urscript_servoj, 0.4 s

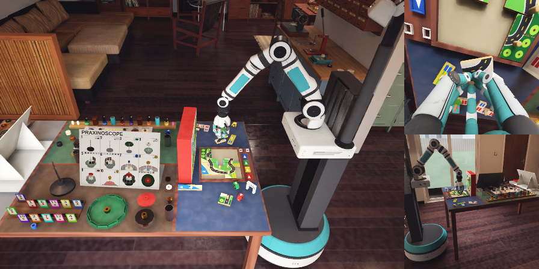R joints 15 32 115 0 33 25, 516 -123 863, 0 0 -100, 77 -64 0, 6, tips 0 -11 147, 11 -4 147, 7 9 147, -6 9 147, -10 -3 146. Torso joints 689. Base. Camera 680 1213 1880, -3 -80 -60, -100 2 2
servoj([0.2616, 0.5604, 2.0118, -0.0079, 0.5700, 0.4427])
rq_move(245)
set_thumb([0.000, -0.011, 0.147])
set_index([0.011, -0.004, 0.147])
set_middle([0.007, 0.009, 0.147])
set_ring([-0.006, 0.009, 0.147])
set_little([-0.010, -0.003, 0.146])
set_torso([0.689])
set_base([0.000, 0.000, 0.0000])

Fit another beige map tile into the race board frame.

servoj([0.1919, 0.5006, 2.1183, 0.0070, 0.5273, 1.1739])
rq_move(255)
set_thumb([0.000, 0.003, 0.139])
set_index([-0.007, 0.002, 0.135])
set_middle([-0.004, -0.006, 0.135])
set_ring([0.005, -0.008, 0.135])
set_little([0.006, 0.003, 0.135])
set_base([0.000, 0.000, 0.0002])
